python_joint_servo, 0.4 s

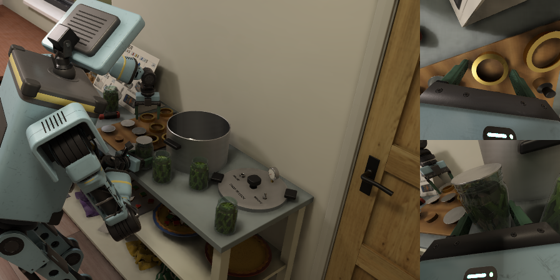R joints 47 9 -82 104 -45 -59 -106, 414 132 46, 86 48 -20, 48 -88 -2, 75. L joints 109 54 -111 64 99 -67 80, 559 496 25, 1 0 -100, 95 -30 0, 92. Torso joints 437. Base. Camera -151 -1441 1082, 42 76 -49, 89 -44 7
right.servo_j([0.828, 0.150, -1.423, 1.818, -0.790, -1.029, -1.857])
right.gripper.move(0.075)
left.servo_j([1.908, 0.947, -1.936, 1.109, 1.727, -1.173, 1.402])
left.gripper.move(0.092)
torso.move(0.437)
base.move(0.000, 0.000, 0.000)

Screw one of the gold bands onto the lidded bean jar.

right.servo_j([0.829, 0.150, -1.422, 1.822, -0.789, -1.031, -1.860])
right.gripper.move(0.069)
left.servo_j([1.938, 0.945, -1.980, 1.115, 1.750, -1.161, 1.402])
left.gripper.move(0.063)
torso.move(0.436)
